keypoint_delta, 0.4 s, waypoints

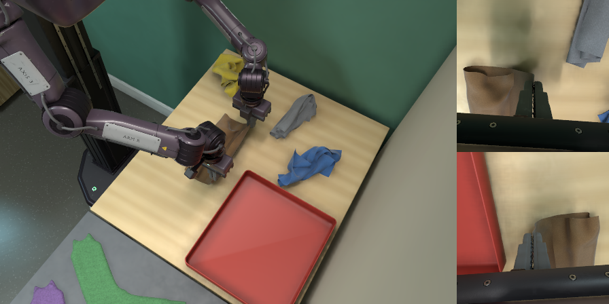R -19 1095 524, 5 100 -4, -84 6 53, 2. L 97 1099 715, 6 100 -3, 84 -7 -54, 2. Base. Camera 1957, 2 88 48, 100 -2 0

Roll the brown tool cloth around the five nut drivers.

R480488512500500500508500496 L482489513499499500507499495 B500500500
